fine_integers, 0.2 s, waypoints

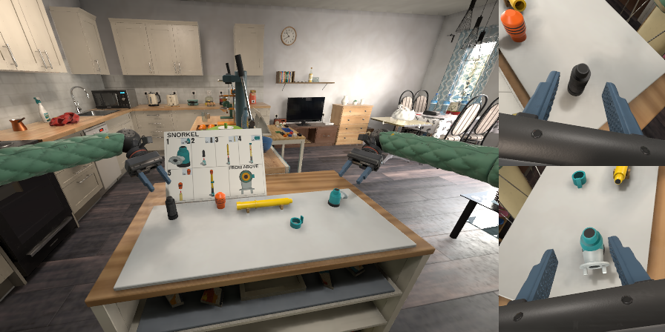R 877 -194 125, -61 55 -57, 67 74 0, 62. L 638 469 134, -29 -74 -61, -93 37 -1, 52. Camera 153 26 465, 88 22 -41, 24 -97 0
87710,-19373,12493,-7966,-20633,-4156,6161,63820,46850,13395,12865,-19125,6438,5193

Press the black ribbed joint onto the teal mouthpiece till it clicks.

88552,-19373,10991,-8337,-19792,-4746,6161,63474,48180,12027,13504,-17928,7360,5193
